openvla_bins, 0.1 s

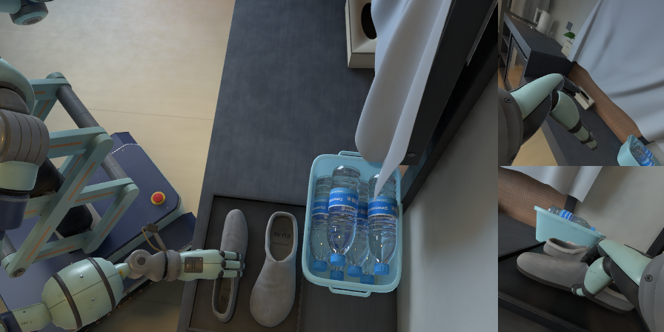R -48 222 1202, 49 20 85, 87 -10 -48, 33, tips 15 23 125, 21 72 125, 4 71 125, -13 72 121. L -221 -423 1151, 76 63 13, -56 75 -36, 96, tips 15 12 123, 21 -106 124, 4 -106 125, -13 -107 122. Camera 1765, -4 -44 -90

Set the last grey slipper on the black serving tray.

128 128 128 128 128 128 91 128 128 128 128 128 128 128 128 128 128 128 128 128 128 128 128 128 128 255 128 128 128 128 128 128 128 128 128 128 128 128
